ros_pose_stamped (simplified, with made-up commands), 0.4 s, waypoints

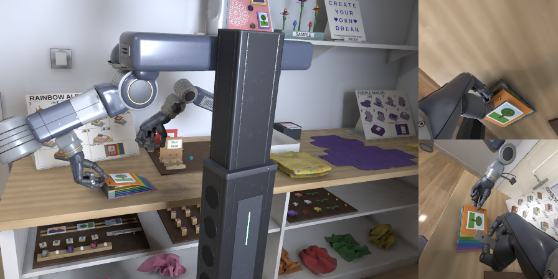R 294 67 145, -1 0 -100, 48 88 -1, 9, tips 18 29 107, 18 62 108, 7 44 65, -10 42 58, -21 41 53. L 325 228 50, -17 -87 -46, 1 -47 88, 0, tips 14 -39 124, 23 -51 126, 6 -52 125, -10 -42 56, -22 -41 51. Base. Camera -763 532 556, 79 -53 -30, -54 -84 6
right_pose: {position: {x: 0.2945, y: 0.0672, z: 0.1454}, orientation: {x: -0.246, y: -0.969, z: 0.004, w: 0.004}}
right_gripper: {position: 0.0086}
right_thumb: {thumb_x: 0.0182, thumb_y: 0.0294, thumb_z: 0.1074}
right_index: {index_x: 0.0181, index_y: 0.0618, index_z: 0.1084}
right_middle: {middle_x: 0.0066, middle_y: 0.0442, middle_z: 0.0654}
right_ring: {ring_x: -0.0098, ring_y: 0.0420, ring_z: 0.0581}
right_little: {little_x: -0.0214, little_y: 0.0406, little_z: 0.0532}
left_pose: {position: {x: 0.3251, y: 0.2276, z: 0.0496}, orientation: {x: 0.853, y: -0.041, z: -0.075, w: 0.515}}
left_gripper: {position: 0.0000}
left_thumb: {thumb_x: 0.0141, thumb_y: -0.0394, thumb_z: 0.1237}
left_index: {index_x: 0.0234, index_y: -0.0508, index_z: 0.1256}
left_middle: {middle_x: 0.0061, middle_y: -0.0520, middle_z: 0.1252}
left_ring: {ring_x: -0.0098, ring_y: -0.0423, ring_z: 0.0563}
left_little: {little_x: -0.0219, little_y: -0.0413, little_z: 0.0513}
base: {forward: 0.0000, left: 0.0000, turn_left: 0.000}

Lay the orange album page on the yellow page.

right_pose: {position: {x: 0.2938, y: 0.1475, z: 0.1221}, orientation: {x: -0.084, y: -0.996, z: 0.013, w: 0.014}}
right_gripper: {position: 0.0000}
right_thumb: {thumb_x: 0.0184, thumb_y: 0.0318, thumb_z: 0.1053}
right_index: {index_x: 0.0189, index_y: 0.0571, index_z: 0.1065}
right_middle: {middle_x: 0.0066, middle_y: 0.0443, middle_z: 0.0655}
right_ring: {ring_x: -0.0100, ring_y: 0.0414, ring_z: 0.0583}
right_little: {little_x: -0.0210, little_y: 0.0406, little_z: 0.0533}
left_pose: {position: {x: 0.3252, y: 0.2338, z: 0.0511}, orientation: {x: 0.853, y: -0.040, z: -0.075, w: 0.514}}
left_gripper: {position: 0.0042}
left_thumb: {thumb_x: 0.0139, thumb_y: -0.0347, thumb_z: 0.1240}
left_index: {index_x: 0.0233, index_y: -0.0549, index_z: 0.1258}
left_middle: {middle_x: 0.0063, middle_y: -0.0562, middle_z: 0.1257}
left_ring: {ring_x: -0.0098, ring_y: -0.0413, ring_z: 0.0563}
left_little: {little_x: -0.0212, little_y: -0.0405, little_z: 0.0521}
base: {forward: -0.0001, left: -0.0001, turn_left: 0.000}
